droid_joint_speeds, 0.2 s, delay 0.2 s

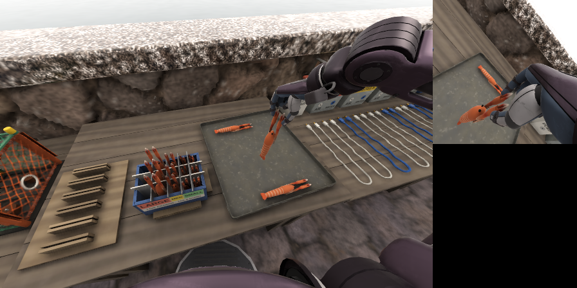R joints 127 67 -102 127 92 -69 38, 425 -180 274, 1 -1 -100, 91 42 1, 17, tips 13 19 104, 13 60 105, 5 38 54, -9 36 48, -18 35 43. Torso joints 637. Base. Head -1 50. Camera 127 -5 522, 64 -1 -77, -3 -100 0

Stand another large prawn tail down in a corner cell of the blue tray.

[0.04, -0.58, 0.47, -0.45, 0.77, -0.09, -0.80, 0.97, 0.000, 0.000, 0.000, 0.000, 0.000, 0.000, 0.000, 0.000, 0.000, 0.000, 0.000, 0.000, 0.000, 0.000, 0.000, 0.000, 0.000, 0.000, 0.00, 0.00, 0.00]
